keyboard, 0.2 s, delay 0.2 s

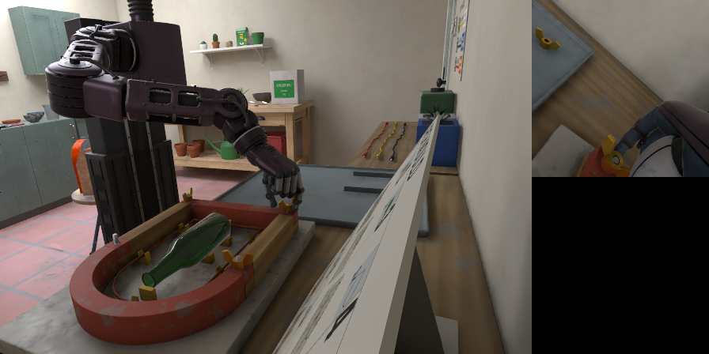R 20 238 605, 1 100 -2, 87 -2 -49, 19, tips 13 18 104, 13 62 106, 5 38 54, -9 36 48, -19 35 44. Base. Camera 321, -2 29 96, 100 6 0

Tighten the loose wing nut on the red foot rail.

> a2 r1 w1 z10 index -1 -2 0 middle 0 0 2 ring 0 -1 3 little 1 -2 1
